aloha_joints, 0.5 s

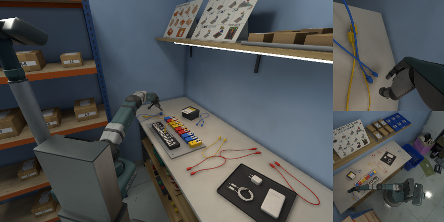R joints -1 64 48 18 -46, 880 -4 77, 35 -43 -83, 81 59 3, 17, tips 15 25 124, 15 69 126, 7 44 74. Torso joints 603. Base. Camera -438 -438 742, 86 25 -45, 26 -96 -3
[-0.013, 1.112, 0.841, 0.318, -0.808, 0.17, 0.015, 0.025, 0.124, 0.015, 0.069, 0.126, 0.007, 0.044, 0.074, 0.603, 0.000, 0.000, 0.000]

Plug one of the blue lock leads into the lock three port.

[-0.015, 1.158, 0.820, 0.290, -0.840, 0.18, 0.015, 0.025, 0.124, 0.015, 0.069, 0.126, 0.007, 0.044, 0.074, 0.603, 0.000, 0.000, 0.000]
